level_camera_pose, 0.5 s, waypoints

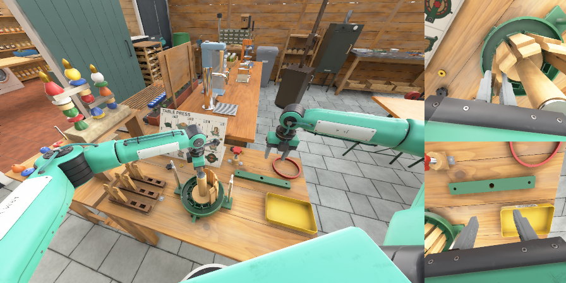R 277 473 422, 0 100 0, 98 0 -18, 60. L -65 552 412, 0 100 1, 24 1 -97, 13. Base. Camera 695, 0 67 74, 100 0 0
R569618355500600500598500482060 L484638353500600501524501403013 B500500500

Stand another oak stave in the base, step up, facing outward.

L484641353500600501524501403006
